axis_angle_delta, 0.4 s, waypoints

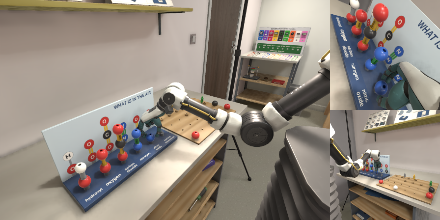R 610 -188 69, 0 0 -100, 97 26 0, 39, tips 14 20 124, 24 75 125, 6 74 125, -10 42 56, -22 42 51. Base. Camera 338 390 520, 29 -84 -46, -95 -32 -2

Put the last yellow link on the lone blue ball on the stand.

position: -1.5 -4.2 2.9; rotation: 0.02 0.00 -1.00 3.7; gripper: 4.0; thumb: 0.1 -0.2 0.0; index: 0.0 -0.1 -0.1; middle: 0.0 0.0 0.0; ring: 0.0 -0.1 0.7; little: 0.0 -0.2 0.4
base: 0.0 0.0 0.0
